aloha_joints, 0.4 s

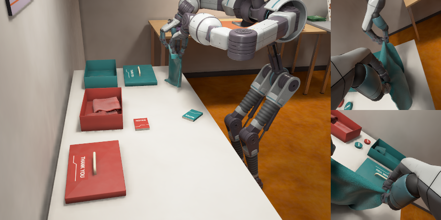R joints 84 83 -61 144 52 -80 73, 519 -323 227, -1 0 -100, 98 -19 -1, 0, tips 22 50 152, 30 68 154, 6 63 152. L joints 111 35 -89 124 76 -54 17, 525 -110 226, 1 -2 -100, -25 97 -2, 2, tips 22 -51 151, 30 -72 153, 6 -73 154. Torso joints 465. Base. Camera 1205 1530 789, -30 -83 -47, -94 33 2
[1.930, 0.604, -1.546, 2.172, 1.324, -0.945, 0.302, 0.01, 0.022, -0.051, 0.151, 0.030, -0.072, 0.153, 0.006, -0.073, 0.154, 1.461, 1.453, -1.060, 2.507, 0.910, -1.400, 1.268, 0.00, 0.022, 0.050, 0.152, 0.030, 0.068, 0.154, 0.006, 0.063, 0.152, 0.465, 0.000, 0.000, 0.000]

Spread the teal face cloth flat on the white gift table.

[1.953, 0.652, -1.521, 2.203, 1.338, -0.974, 0.346, 0.00, 0.023, -0.059, 0.147, 0.029, -0.065, 0.151, 0.006, -0.069, 0.152, 1.459, 1.456, -1.061, 2.503, 0.911, -1.393, 1.265, 0.00, 0.023, 0.061, 0.148, 0.030, 0.056, 0.150, 0.006, 0.064, 0.152, 0.465, 0.000, 0.000, 0.000]
